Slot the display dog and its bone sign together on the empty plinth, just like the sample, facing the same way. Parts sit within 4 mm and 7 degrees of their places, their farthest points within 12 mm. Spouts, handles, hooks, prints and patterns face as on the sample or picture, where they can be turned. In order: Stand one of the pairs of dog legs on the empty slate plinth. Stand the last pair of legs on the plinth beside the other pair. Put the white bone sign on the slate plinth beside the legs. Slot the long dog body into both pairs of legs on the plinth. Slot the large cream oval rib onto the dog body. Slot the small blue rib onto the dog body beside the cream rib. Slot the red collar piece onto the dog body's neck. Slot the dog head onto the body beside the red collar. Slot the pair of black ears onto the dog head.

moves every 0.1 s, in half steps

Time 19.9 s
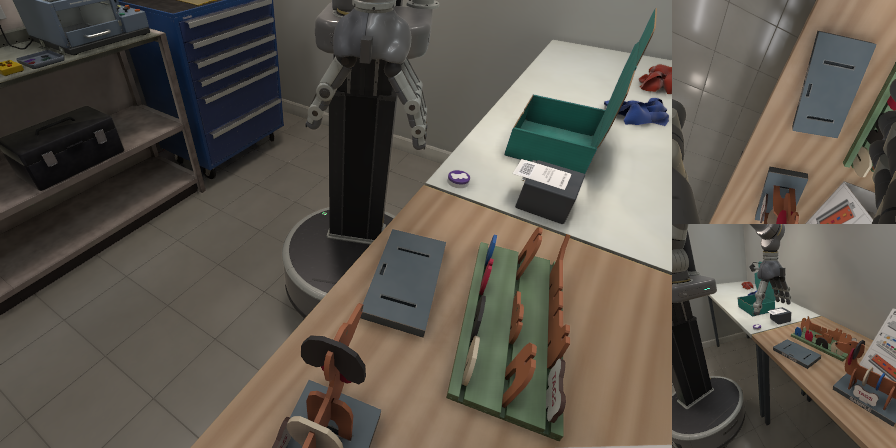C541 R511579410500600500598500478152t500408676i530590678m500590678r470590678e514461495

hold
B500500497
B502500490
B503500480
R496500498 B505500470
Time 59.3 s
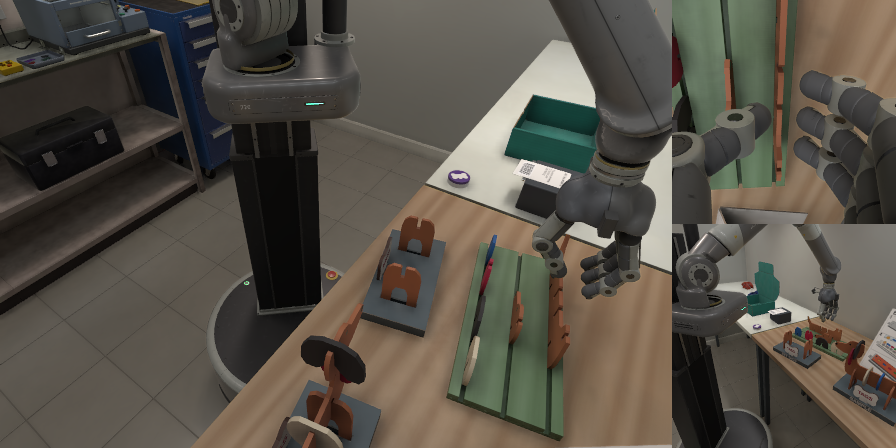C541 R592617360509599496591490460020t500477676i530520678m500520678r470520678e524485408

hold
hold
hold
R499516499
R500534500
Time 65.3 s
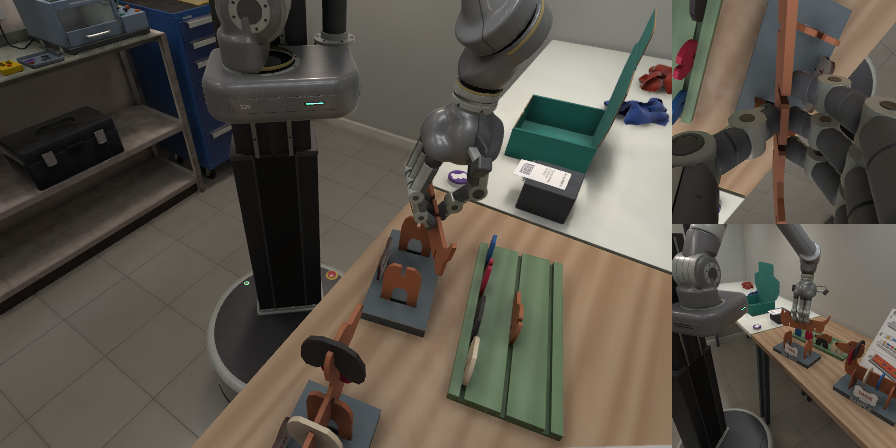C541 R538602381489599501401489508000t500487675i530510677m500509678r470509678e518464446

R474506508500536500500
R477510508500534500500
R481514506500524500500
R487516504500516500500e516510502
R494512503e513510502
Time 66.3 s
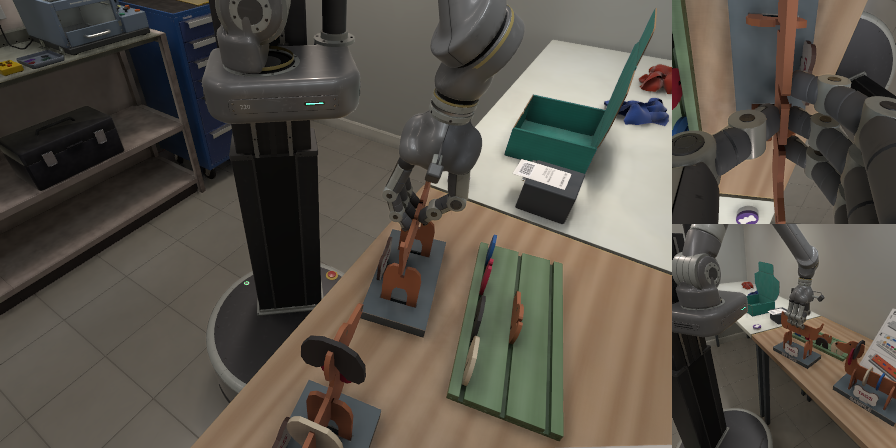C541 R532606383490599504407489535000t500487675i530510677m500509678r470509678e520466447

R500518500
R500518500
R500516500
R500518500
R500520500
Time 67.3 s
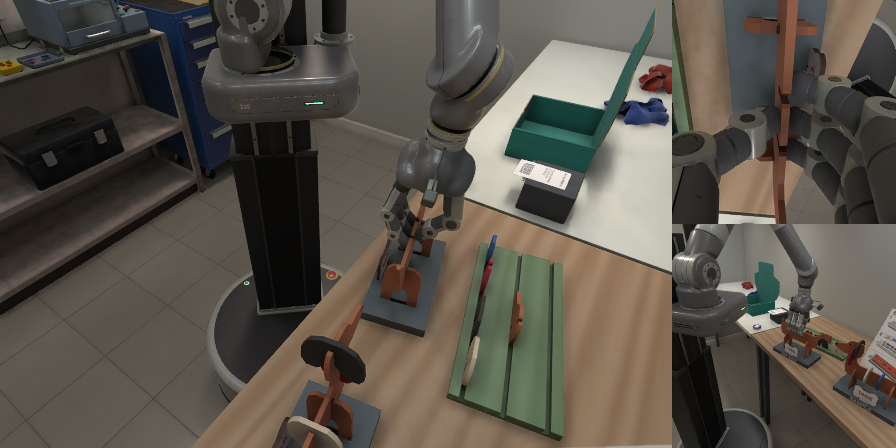C541 R532616383490599504407489535000t500487675i530510677m500510678r470510678e526472443

R501532504t500528485m500482492
R501534507
R500538508
hold
R500524506
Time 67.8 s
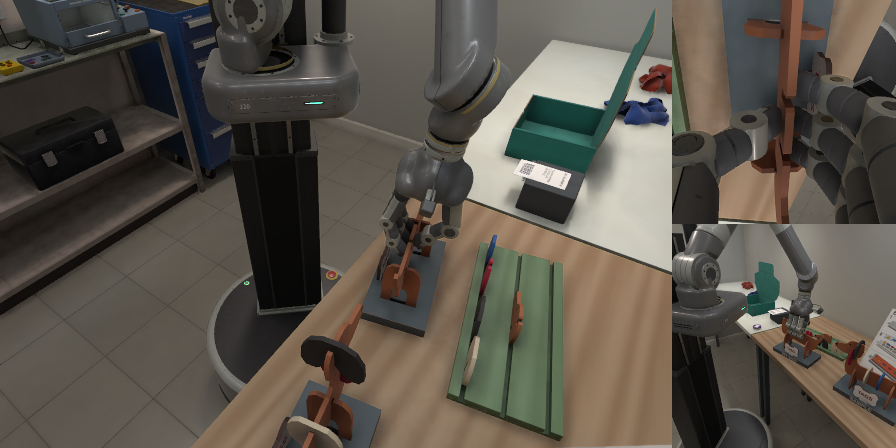C541 R532619383490599504407490535000t500489674i530511677m500511679r470511678e528474441

R500522506
hold
R500520506
R500516506
R500510503
R500506500
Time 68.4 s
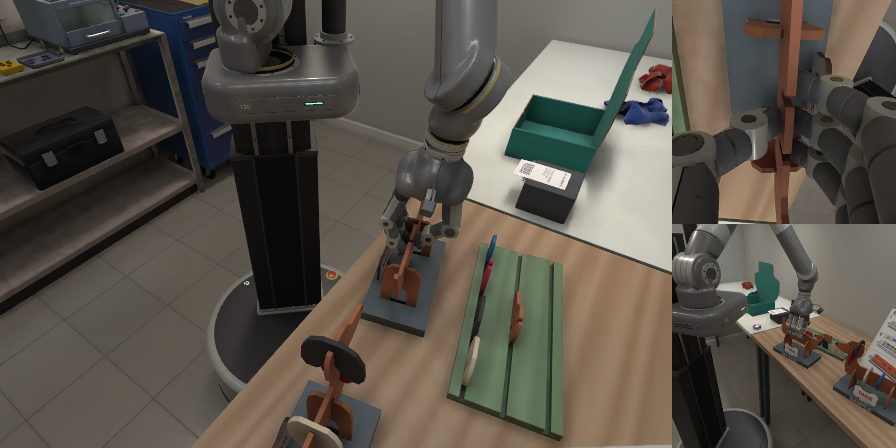C541 R532619383490599504407490535000t500489674i530511677m500511679r470511678e528474441

R499504499
R497506497
R499508499
R500510500
R501510504
R501514504
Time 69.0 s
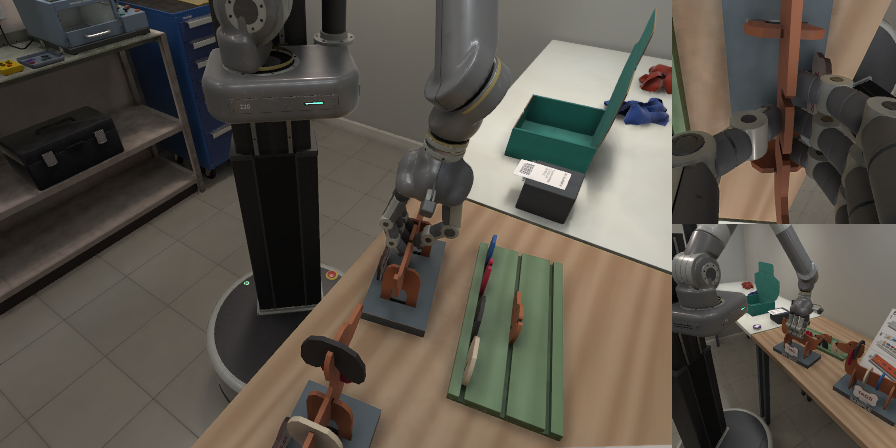C541 R532619382490599504407489535000t500489674i530511677m500511679r470511678e528474441

R500520503
R498524504
R500528506
R500528506
hold
hold
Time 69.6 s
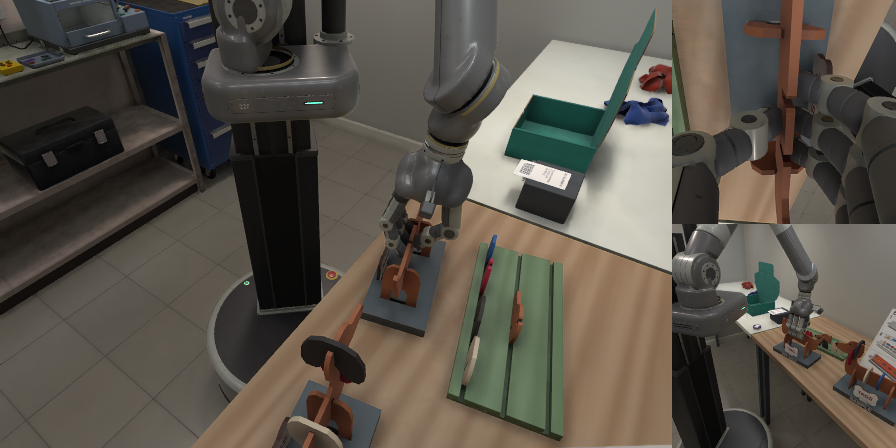C541 R532620382490599504407490535000t500489673i530512677m500511679r470511678e529474440

R500520506t500514494i500491497m500490496r500491497
R500512506t500499500i500499500m500499500r500499500
R500506506t500498500i500501500m500501500r500501500
R500502506t500497500i500503500m500502500r500503500
R500496503t500498500i500504500m500504500r500504500
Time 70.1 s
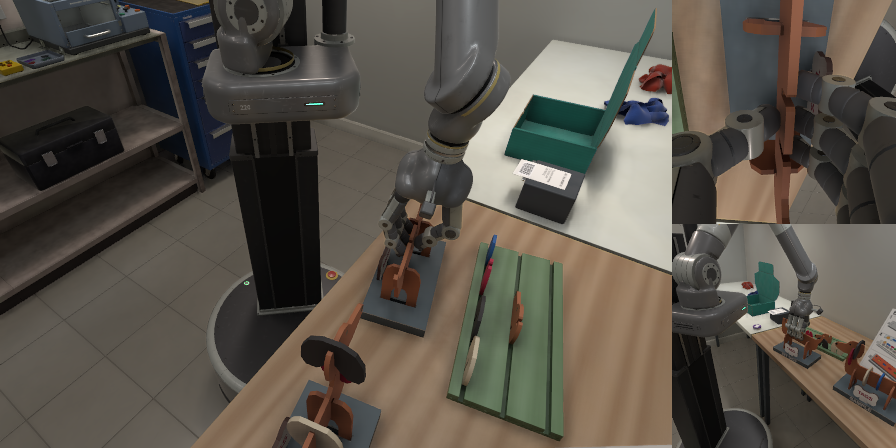C541 R532620383490599504407489535004t500485674i530514678m500513679r470513678e529474441

R499494501
R500482500r500502500
R500468500
R499456501t500499500m500502500r500502500
R499450501t500498501m500502499
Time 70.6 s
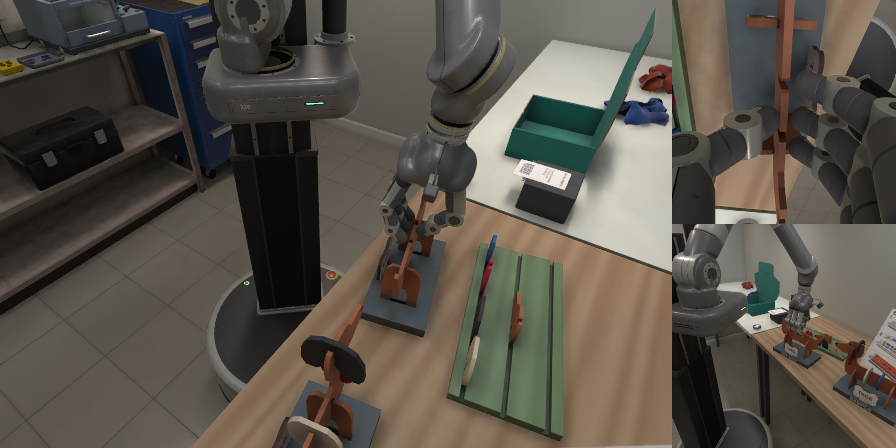C541 R532612383490599504407490535009t500484674i530516678m500516679r470516678e525470444

R500458511501500501500m500502499
R502472523t500498501i500501500
R503486535501500504500t500498501
R502498542t500498501
R502506540501500504500t500498501
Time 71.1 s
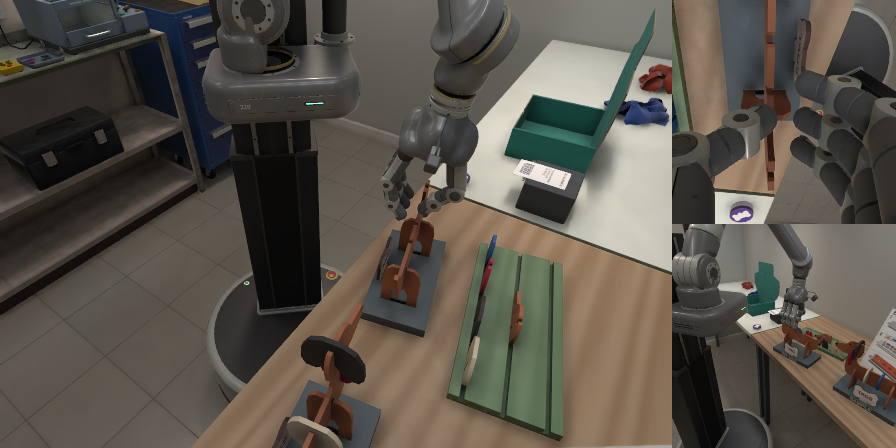C541 R532607392488599505407487535013t500482675i530517678m500518678r470517679e520465451

R502510534
R501514521501500501500
R500520508t500499500
R500522503
R498526504
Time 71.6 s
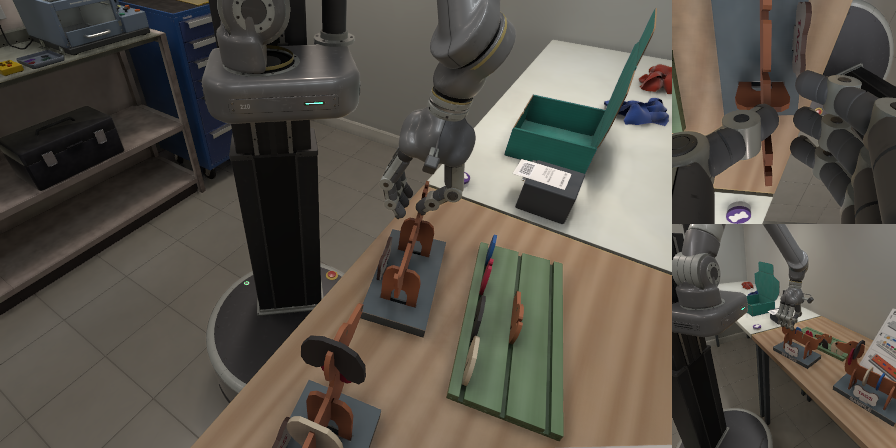C541 R533610395488599505407487535010t500484674i530517678m500518678r470517679e521466453

R497530506t500496502
R496534507t500495503
R500520500t500498501
R500516503
Rt500496502
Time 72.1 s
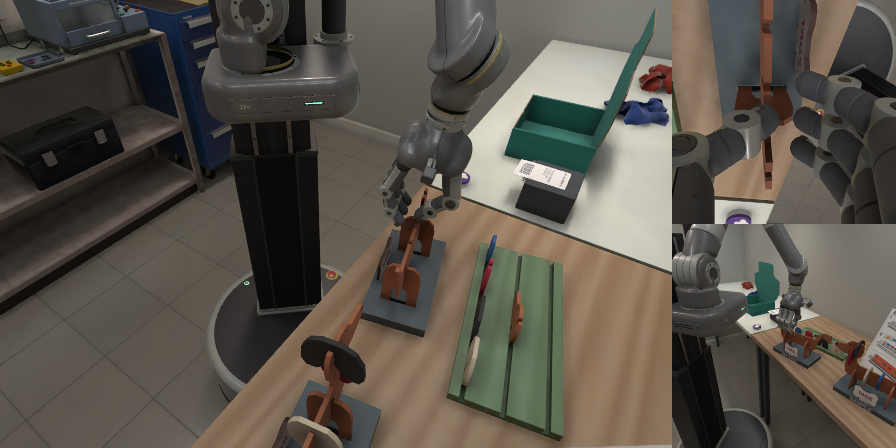C541 R533614395488599505407487536011t500484674i530517678m500518678r470517679e524469451

R497514506
Rt500494503
Rt500493504
R497510506t500492504
R497496506t500491504
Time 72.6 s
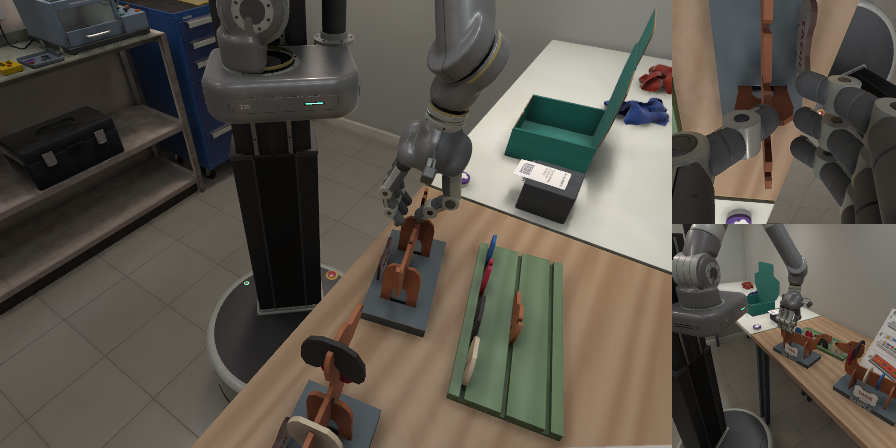C541 R533614396488599505407487535012t500482675i530517678m500518678r470517679e524469451

R496484501t500491504
R492480486
R487484468t500501499
R484494460t500504498
R486500459
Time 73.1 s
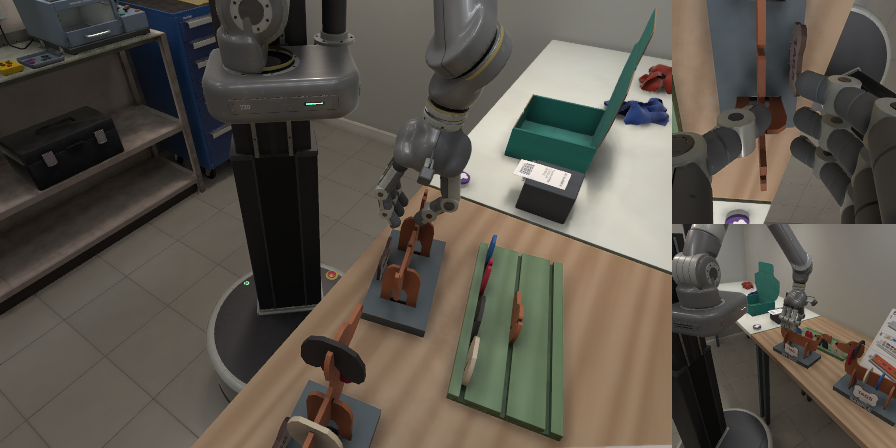C541 R530611389487599505407486535017t500478677i530517678m500518678r470517679e523468449

R486500459t500503499
R484500460
R483500458
R484500460
R485504467
